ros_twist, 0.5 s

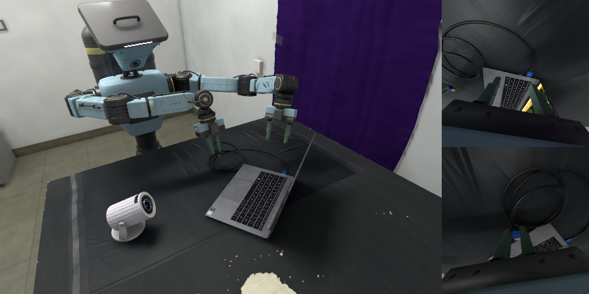R 440 198 92, 30 4 -95, -7 100 2, 18. L 546 420 128, 19 -29 -94, 83 56 0, 60. Camera 1222 -149 634, -77 37 -53, 46 89 -6

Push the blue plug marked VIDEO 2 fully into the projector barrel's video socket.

right_twist: {linear: {x: -0.018, y: -0.089, z: 0.073}, angular: {x: 0.04, y: 0.18, z: -1.31}}
right_gripper: {position: 0.010}
left_twist: {linear: {x: 0.000, y: 0.000, z: 0.000}, angular: {x: 0.00, y: 0.00, z: 0.00}}
left_gripper: {position: 0.060}
